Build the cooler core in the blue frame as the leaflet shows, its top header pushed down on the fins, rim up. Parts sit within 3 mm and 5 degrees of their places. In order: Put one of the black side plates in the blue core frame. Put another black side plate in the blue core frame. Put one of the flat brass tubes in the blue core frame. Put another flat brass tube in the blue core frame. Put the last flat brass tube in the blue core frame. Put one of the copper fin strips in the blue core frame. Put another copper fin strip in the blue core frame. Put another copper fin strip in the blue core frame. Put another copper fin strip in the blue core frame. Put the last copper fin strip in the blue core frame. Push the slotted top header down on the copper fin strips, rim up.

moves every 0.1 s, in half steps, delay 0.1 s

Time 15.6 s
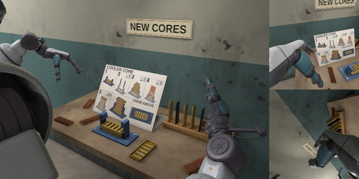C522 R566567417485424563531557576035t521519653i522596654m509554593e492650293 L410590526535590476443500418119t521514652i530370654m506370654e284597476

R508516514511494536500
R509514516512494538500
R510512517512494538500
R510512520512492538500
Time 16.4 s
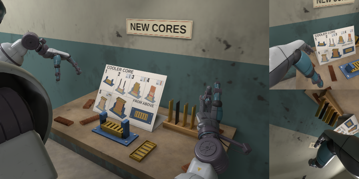C522 R571572424524417550494550586035t521519653i522596654m509554593e491651296 L409590526534591475442500418119t521514652i530370654m506370654e284597476

R508508531511492539500
R508508531509492537500
R508506531509492537500
R507506534510492537500
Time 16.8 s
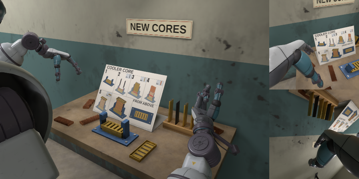C522 R574574430543422546477539589035t522519653i522596654m509554593e496648296 L409590526534591475442500418119t521514652i530370654m506370654e284597476

R506506535508492539500
R505506538508492539500
R505502538508492539500
R503504539508492539500
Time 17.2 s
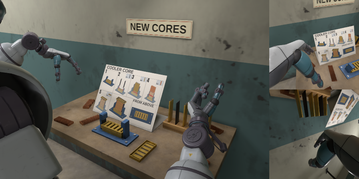C522 R576575438561434544463525589035t522520653i522596654m509554593e509638292 L409590526534591475442500418119t521514652i530370654m506370654e284597476

R502504538508492539500
R502504540506492540500
R502504540505492538500
R502504540505492538500
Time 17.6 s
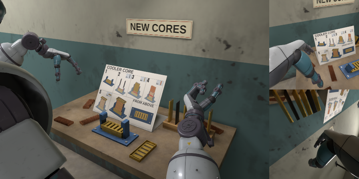C522 R577577446575450544454508588035t522520653i522596654m509554593e523624291 L409590526534591475442500418119t521514652i530370654m506370654e284597476

R500504542506492540500
R500500542506492540500
R497502541503494539500
R497502541503494539500
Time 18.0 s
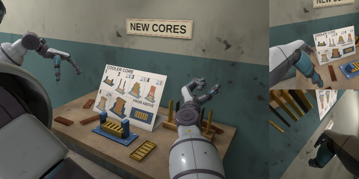C522 R577579454584470546450491586035t522520653i522596654m509554593e531616297 L409590526534591475442500418119t521514652i530370654m506370654e284597476

R496500540503494539500
R496502540505496541500
R498500538503496539500
R497500537502496540500
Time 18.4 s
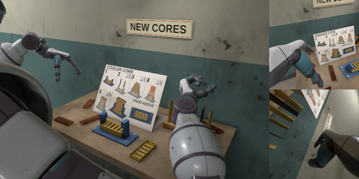C522 R577580463588493548452474584035t522520653i522596654m509554593e537611304 L409590526534591475442500418119t521514652i530370654m506370654e284597476

R497498534502498540500
R496498532502500540500
R496500532502500540500
R495498531502502540500
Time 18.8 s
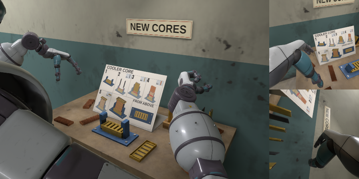C522 R576582470586517548461461583035t522520653i522596654m509554593e541607312 L409590526534591475442500418119t521514652i530370654m506370654e284597476

R495498528500504542500
R496498525500504542500
R498496521500506542500
R497498520499506540500
